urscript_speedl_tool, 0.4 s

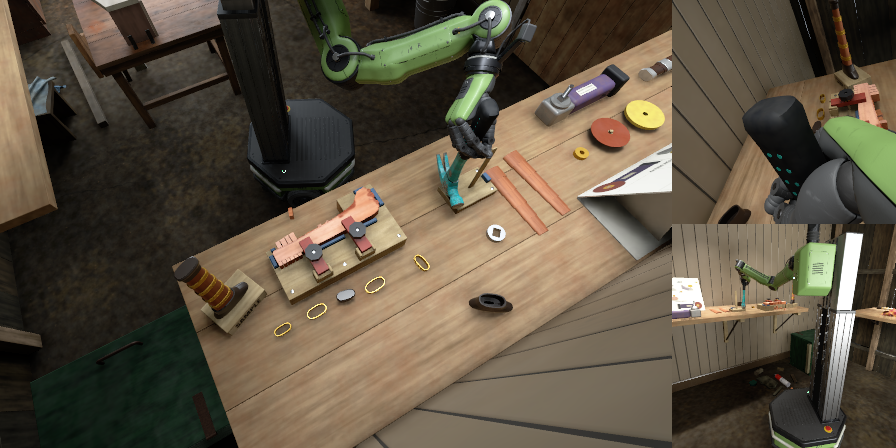R 280 560 419, 47 60 -65, -87 17 -47, 0, tips 14 47 121, 23 49 124, 4 51 124, -12 53 121. Base. Camera 1623, -1 90 43, 100 1 0

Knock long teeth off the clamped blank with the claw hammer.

speedl(in_tool([0.027, 0.004, -0.013, 0.00, 0.00, 0.00]), a=5)
rq_move(255)
set_thumb([0.000, 0.003, 0.000])
set_index([-0.002, -0.006, -0.001])
set_middle([0.001, -0.005, -0.001])
set_ring([-0.001, -0.002, -0.001])
set_base([0.000, 0.000, 0.000])
